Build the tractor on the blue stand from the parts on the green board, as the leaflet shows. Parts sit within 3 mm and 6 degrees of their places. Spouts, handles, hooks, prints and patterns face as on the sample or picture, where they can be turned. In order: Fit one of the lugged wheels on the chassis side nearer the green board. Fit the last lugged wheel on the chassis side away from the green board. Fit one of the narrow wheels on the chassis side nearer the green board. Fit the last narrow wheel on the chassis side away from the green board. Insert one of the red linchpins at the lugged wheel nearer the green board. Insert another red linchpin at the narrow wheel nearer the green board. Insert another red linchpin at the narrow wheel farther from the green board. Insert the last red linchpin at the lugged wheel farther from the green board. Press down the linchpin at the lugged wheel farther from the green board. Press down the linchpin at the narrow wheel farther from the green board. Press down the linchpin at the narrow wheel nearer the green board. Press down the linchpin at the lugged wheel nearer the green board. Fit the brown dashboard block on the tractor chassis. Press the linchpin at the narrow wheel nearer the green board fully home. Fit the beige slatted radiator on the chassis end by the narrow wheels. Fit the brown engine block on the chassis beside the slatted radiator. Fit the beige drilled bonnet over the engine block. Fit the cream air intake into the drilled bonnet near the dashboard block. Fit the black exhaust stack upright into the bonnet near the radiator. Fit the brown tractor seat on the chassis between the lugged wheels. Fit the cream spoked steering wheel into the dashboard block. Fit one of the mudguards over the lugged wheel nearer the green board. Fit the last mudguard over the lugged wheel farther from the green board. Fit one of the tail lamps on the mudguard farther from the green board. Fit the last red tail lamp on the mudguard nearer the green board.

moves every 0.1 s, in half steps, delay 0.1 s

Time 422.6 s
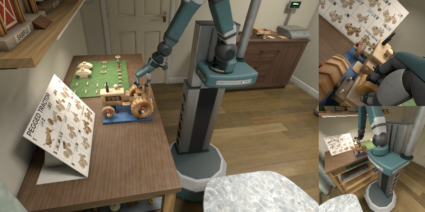C537 R483638480502600498401501486006t515535624i524556626m506557625e558511497

hold
hold
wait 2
R499498502
hold
hold
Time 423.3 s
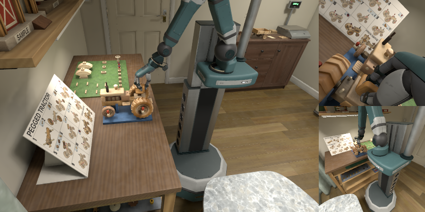C537 R483638480501600498401501487006t515535624i524556626m506557625e558511497

hold
R500508500
R500516500
R500518500
R500514500501500503500
R500508500
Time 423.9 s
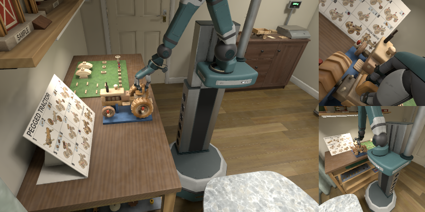C537 R483641480501600498401501487006t515535624i524556626m506557625e556513497

R500504500500500500500
hold
hold
Rt503515495i498491497m500494497
Rt501505499i500497499m500498499
Rt500499500i500501500m500501500
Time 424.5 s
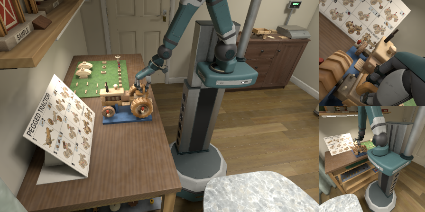C537 R484642480501600498401500486006t515535624i524556626m506557624e555513496

Rt500497500i500503500m500503500
Rt500496500i500505500m500505500
Rt500491499i501514499m500512500
Rt500493500i500515500m500509501
Rt500496500i500514500m500505501
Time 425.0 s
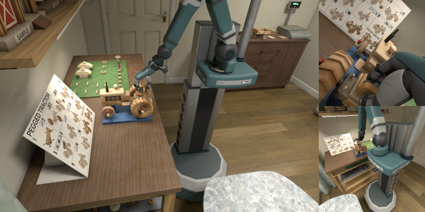C537 R484642480501600498401501486017t515529625i524560625m506563624e555513496

Ri499509500m500502501
hold
Ri500503500m500502501
R500502500i501501500
R500504500i501499501
R500508500i501498501m501503501
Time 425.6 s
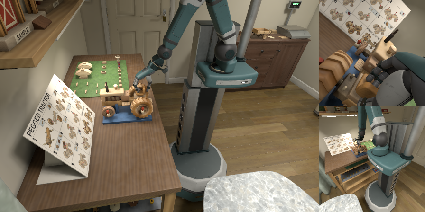C537 R484642480501600498401500486031t515525625i523574625m506567625e555513496

R502512501i500497501
R502516501i500496500
R503516499i500495500
R503518499i500494500m500502501
R505520498i499493499
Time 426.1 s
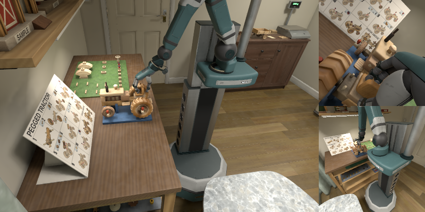C537 R483643480500600497401499487031t515525625i524573626m507568625e554513496

R505518498i499493499
R504516500i499492499
R504514500
Ri499494499
R506510501
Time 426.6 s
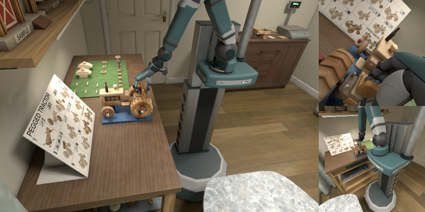C537 R483644480499600497401499487029t515525625i524569626m507569625e552514496

R507502499
R504492500i500499500
R503484499i501503501
Ri501504501m499498500
R501494498
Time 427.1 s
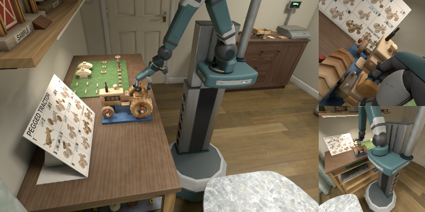C537 R484642480501600498401500486028t515525625i523565625m507571626e554513496

Ri500502500m500498499
hold
R500496500
R500476500
R498454499
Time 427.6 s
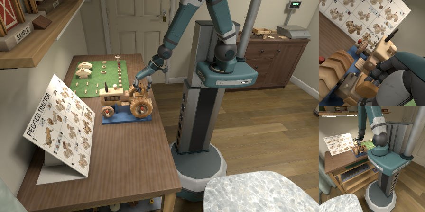C537 R484641480501600498401501486028t515525625i524568625m506568625e555513496

R499438493500498500500
R499434481500494500500
R489448447500486500500
R480468413500478500500
R477484393499476502500
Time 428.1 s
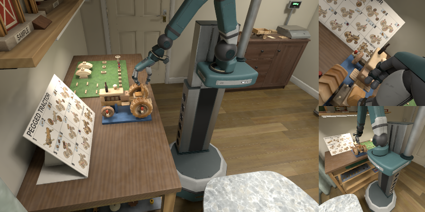C537 R483627475501600498402500482028t515525625i524568625m507568625e567508497

R478492387499476502500
R481492386499476502500
R482494384499476502500
R479496385499478502500
R479496385499480502500
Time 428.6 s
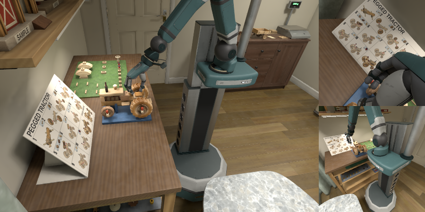C537 R477624447500600499408499461028t515525625i524568625m507568625e561511489

R480494383498480504500
R482494384498482504500
R481494386499482502500
R480494388499484502500
R479496390499486502500
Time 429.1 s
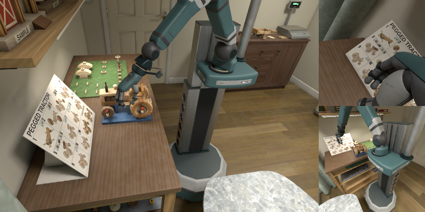C537 R471622418499600499416498445028t515525625i524568625m507568625e553518477

R482496396499486502500
R486496416499490502500
R491496439498492504500
R497498467
R499498488
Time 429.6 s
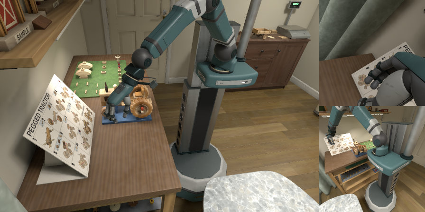C537 R466621395498600499423497436028t515525625i524568625m507568625e547527466

hold
hold
hold
B498500500
B493500500
B488500500
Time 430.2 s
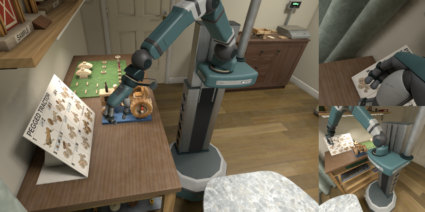C537 R466621394497600498423496436028t515525625i524568625m507568625e547527466

B483500500
B479500501
B474500501
B469500501
B465500501
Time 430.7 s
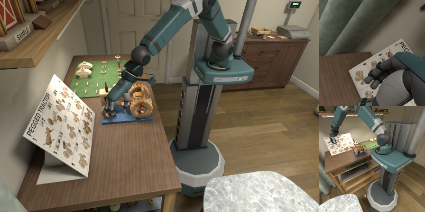C537 R464621404497600498423496436028t515525625i524568625m507568625e545527475

B460500502
B456500502
B452500502
B449500502
B445500502
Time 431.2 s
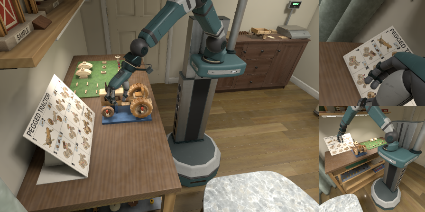C537 R461621426497600498424496435028t515525625i524568625m507568625e542527496

B441500502
B438500502
B436500502
B433500502
B431500503
